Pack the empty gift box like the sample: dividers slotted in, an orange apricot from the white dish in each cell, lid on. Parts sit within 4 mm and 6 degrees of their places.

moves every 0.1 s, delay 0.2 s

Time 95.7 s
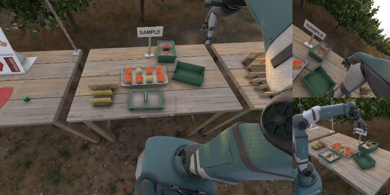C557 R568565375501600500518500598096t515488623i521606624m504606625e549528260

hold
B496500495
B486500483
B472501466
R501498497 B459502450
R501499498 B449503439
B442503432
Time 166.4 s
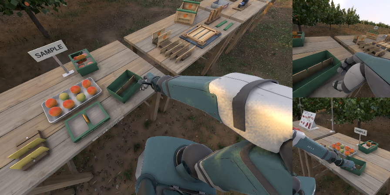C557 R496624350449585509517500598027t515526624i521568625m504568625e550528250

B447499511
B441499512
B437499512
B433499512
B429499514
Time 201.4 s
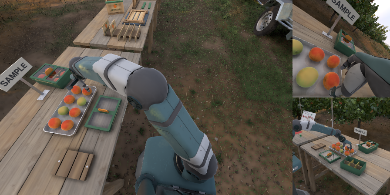C557 R407630353500600500419500558042t515508625i515586626m506544574e501551290

R500515500
R500518500t500504500i500496500
R501515500t500503500i500496500
R501508500t500503500i500495500
Rt500503500i500495500
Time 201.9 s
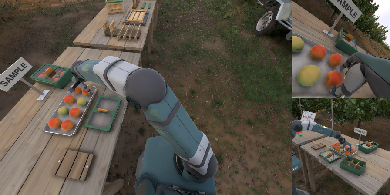C557 R407635352500600500419500559036t515512625i515581626m506544574e500553290

R500500500t500504500i500495500
Rt500502500i500497500
Rt501506499i501494499m500500497
hold
Rt500508499i500492499m500500497
R500497500m500500497
R500486500i500493499m500500497
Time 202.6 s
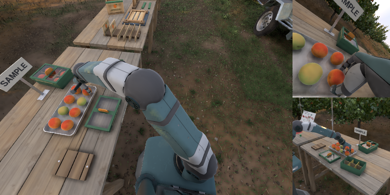C557 R407637353500600500419500559031t515514624i516577625m506544572e500553291

R501473501m500500497
R507461504501500500500
R517457509501501499500m500500497
R534469519502502498500
R550487528503504498500
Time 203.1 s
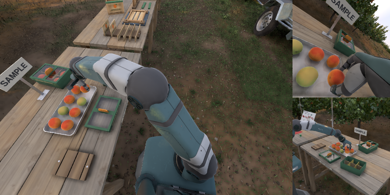C557 R409625354500600501419500559030t515515624i515576625m506544568e504548289

R557498533503505497500m500501498
R559499533503505497500
R557499533504505497500
R554499531503505497500
R543499525502504497500
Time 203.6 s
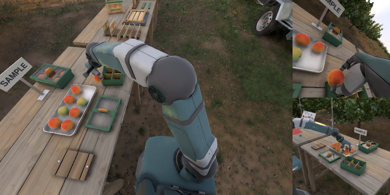C557 R435619368504600506424500565030t515515624i515576625m506545564e518541289

R530499518502502498500
R516499510501501499500
hold
hold
R501500500
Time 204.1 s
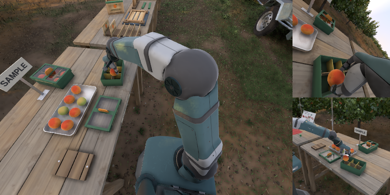C557 R451619378508599509427500569030t515515624i515576625m506545564e522540289

R501502500
R500512500500500500500
R500523500
R500526500
R500522500
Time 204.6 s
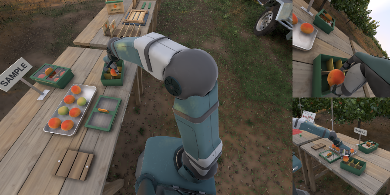C557 R451622378508599509427500569030t515515624i515576625m506545564e521541291

R501515499
R500508500
R500503500
hold
hold
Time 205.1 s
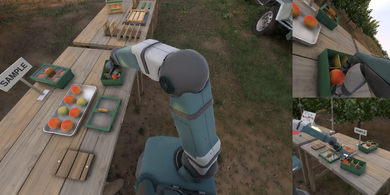C557 R451631378508599509427500569030t515515624i515576625m506545564e520542292

hold
Rt500503500i500497500
Rt500499500i500499500
R500495500t500498500i500502500
R500488500t500496500i500504500
R499479501t500493500i500510500m500499502
R497474502m500499505
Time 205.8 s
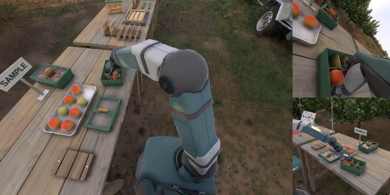C557 R451630378508599509427500568032t514514624i515577625m506545564e521542292

R490479499500499500500t501496500m500499507
R481489494499498501500t501499500m500500506
R466497488498497501500m500500505
R454501483498495502500
R446503480498494502500
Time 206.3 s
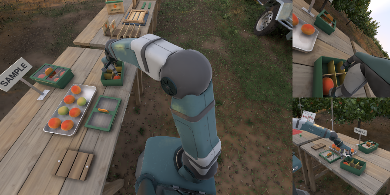C557 R445621376507599508426500567042t515507624i515586625m506544572e518542291

R444503478498495502500
R443503478498495502500
R443503477498495502500
R443503478498496503500
R443503478497497503500
